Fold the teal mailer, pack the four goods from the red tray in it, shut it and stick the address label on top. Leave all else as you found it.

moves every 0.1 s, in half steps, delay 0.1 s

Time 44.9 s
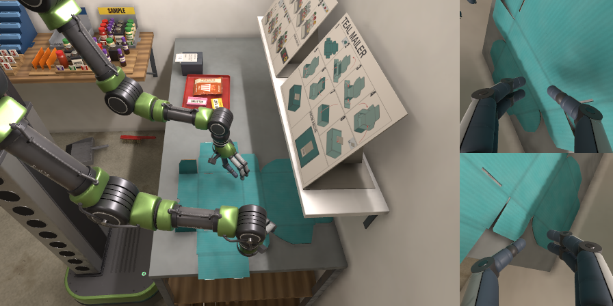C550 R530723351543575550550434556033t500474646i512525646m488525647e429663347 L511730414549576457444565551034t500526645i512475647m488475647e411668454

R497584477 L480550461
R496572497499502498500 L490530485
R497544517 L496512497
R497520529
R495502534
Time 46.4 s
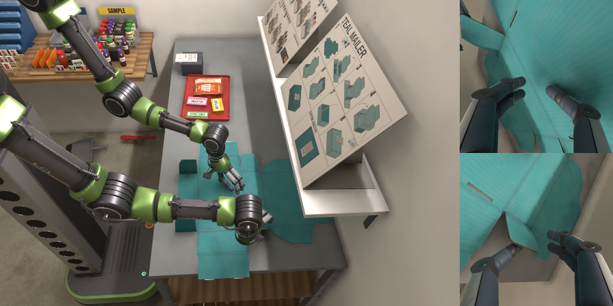C550 R529726364544575548550434556034t500473646i512525646m488525647e428664350 L508738406549576457444565551032t500524645i512475647m488475647e410668451

R494496568 Lt500511502
R495508570
R494518568 Lt500512502
R495532565
R496542558 Lt500512502
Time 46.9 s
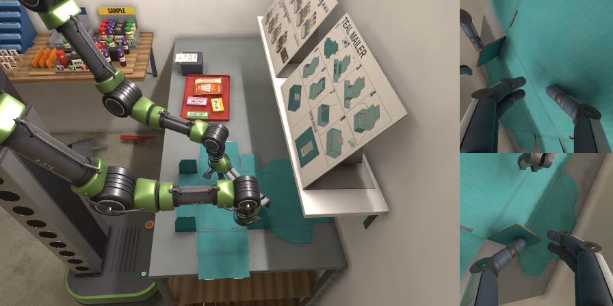C550 R528727378544575548550434556034t500474645i512525646m488525647e427664355 L508738406549576457444565551033t500524645i512475647m488475647e410668451

R496548545 Lt500512502
R498544530
R497532517 Lt500513502
R497512504t500499501
R498470479
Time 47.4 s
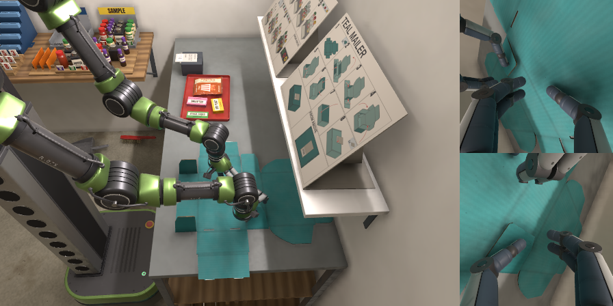C550 R528736386544575549550434556032t500476644i512525646m488525647e429663359 L508738406549576457444566551033t500525645i512475647m488475647e410668450

R497436450 Lt500513502
R493426412t500498501
R482442381500498500500
R472468366500494500500t500499500 Lt500514502
R459488364500490500500t500501499
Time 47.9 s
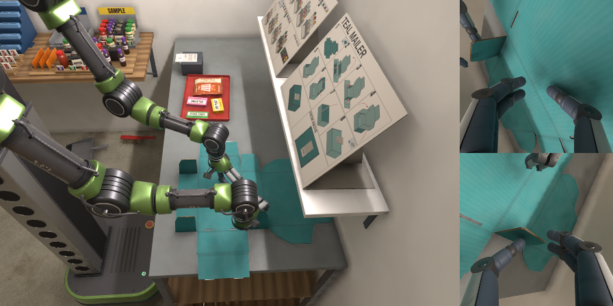C550 R526725370544575549550434556035t500473646i512525646m488525647e425665354 L508738406549575456444566551033t500525645i512475647m488475647e410668450

R446508373500484500500
R435524383500480500500
R429534388498476501500 Lt500514502
R428538391498474501500
R428540391498474501500
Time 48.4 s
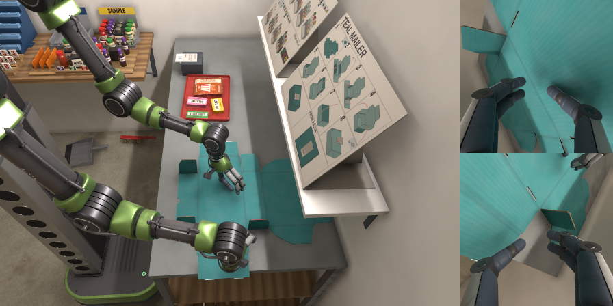C550 R513728343537575555542434563033t500474645i512525646m488525647e417668345 L508738406549575457444566551034t500526645i512475647m488475647e410668451

R432542398500474500500
R448544425500482500500
R471542456498488501500 Lt500514502
R487530484
R497516499 Lt500514502
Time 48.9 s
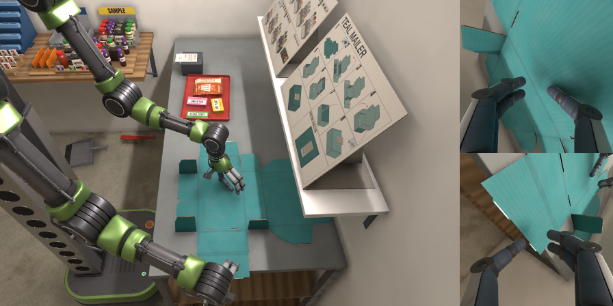C550 R502738326528575560532434568033t500474645i512525646m488525647e414669339 L508738406549575457444566551034t500526645i512475647m488475647e411668451

R500506513
R501500524
R500490522
R499478516
R500468509
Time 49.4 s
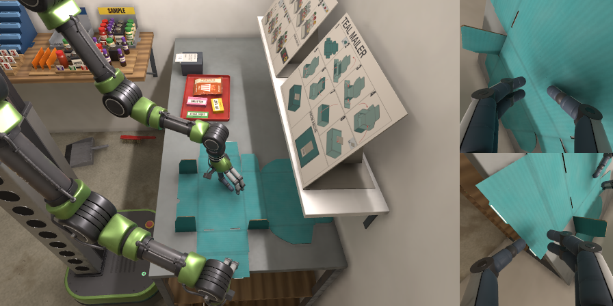C550 R502738328527576559532435569034t500474645i512525646m488525647e414669340 L508738406549575457444566551034t500526645i512475647m488475647e411668450

R499460507 Lt500515502
R498452510
R498446514
R499460512t500500501
R499478507
